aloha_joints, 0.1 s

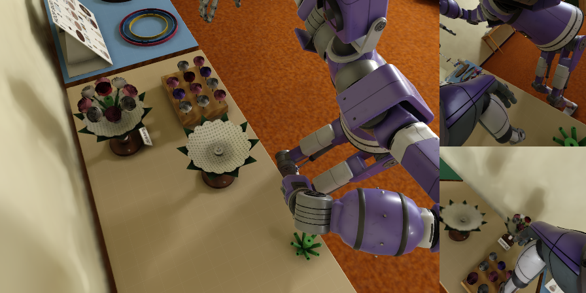R joints 142 78 -65 123 -72 90 -158, 385 -244 414, 0 0 -100, 86 51 0, 96, tips 15 -12 123, 21 106 124, 4 106 125, -13 107 122. L joints 71 108 -46 125 137 -75 -86, 285 315 217, 0 -1 -100, 17 99 -1, 50, tips 15 -14 124, 24 -79 126, 6 -79 125, -10 -40 66. Torso joints 376. Base. Camera 530 626 984, -9 -55 -83, -99 15 0
[1.243, 1.877, -0.795, 2.177, 2.393, -1.301, -1.508, 0.53, 0.015, -0.014, 0.124, 0.024, -0.079, 0.126, 0.006, -0.079, 0.125, -0.010, -0.040, 0.066, 2.476, 1.355, -1.132, 2.150, -1.253, 1.565, -2.764, 1.00, 0.015, -0.012, 0.123, 0.021, 0.106, 0.124, 0.004, 0.106, 0.125, -0.013, 0.107, 0.122, 0.376, 0.000, 0.000, 0.000]

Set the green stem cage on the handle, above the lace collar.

[1.196, 1.916, -0.920, 2.135, 2.358, -1.317, -1.781, 0.53, 0.015, -0.013, 0.124, 0.024, -0.080, 0.126, 0.006, -0.079, 0.125, -0.010, -0.040, 0.065, 2.481, 1.352, -1.130, 2.146, -1.252, 1.570, -2.763, 1.00, 0.015, -0.012, 0.123, 0.021, 0.106, 0.124, 0.004, 0.106, 0.125, -0.013, 0.107, 0.122, 0.374, 0.000, 0.000, 0.000]
